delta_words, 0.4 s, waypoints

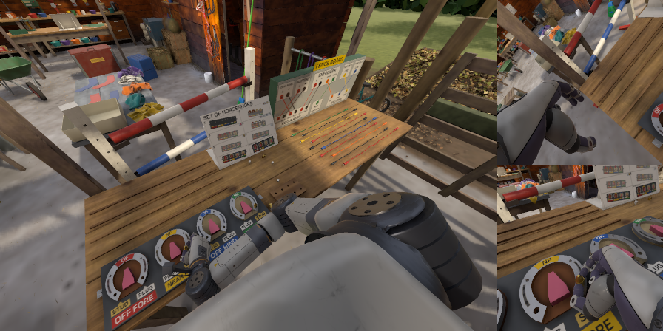R -236 675 182, -65 75 14, 20 -1 98, 4, tips 18 33 106, 18 60 108, 7 44 65, -10 42 58, -22 41 52. L -599 378 99, 0 100 0, 23 0 -97, 67, tips 15 -6 124, 24 -87 126, 6 -88 125, -10 -41 66, -22 -39 60. Base. Camera 1574, 0 75 67, 100 0 0

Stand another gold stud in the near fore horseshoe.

R left 1 down 7 tipleft 1 close 4t500502499i501496499m500500500r500499500l500500500 L right 0t500500500i500500500m500500500r500500500l501500499 B500500500
